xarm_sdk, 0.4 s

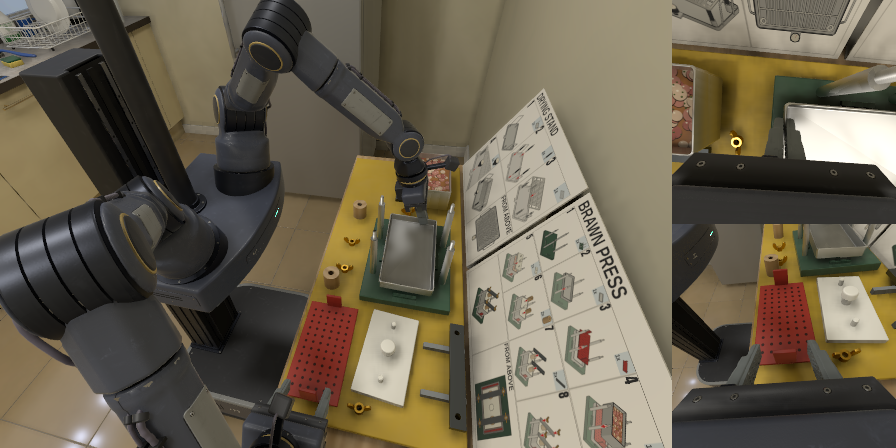R 386 -350 61, -1 82 -57, 100 1 0, 60. L 549 107 68, 30 1 -95, 1 -100 -1, 3. Base. Camera 514 -541 665, -20 69 -70, 97 24 -5
right.set_servo_cartesian([386.0, -349.9, 60.8, 179.7, -55.0, 91.1])
right.set_gripper_position(463)
left.set_servo_cartesian([548.7, 107.1, 68.4, -179.6, -17.5, 0.6])
left.set_gripper_position(21)
base.move(0.0, 0.0, 0.0)

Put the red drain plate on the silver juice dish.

right.set_servo_cartesian([385.8, -337.6, 38.6, 179.6, -54.9, 91.1])
left.set_servo_cartesian([552.2, 102.6, 64.5, -180.5, -17.6, 0.9])
left.set_gripper_position(0)
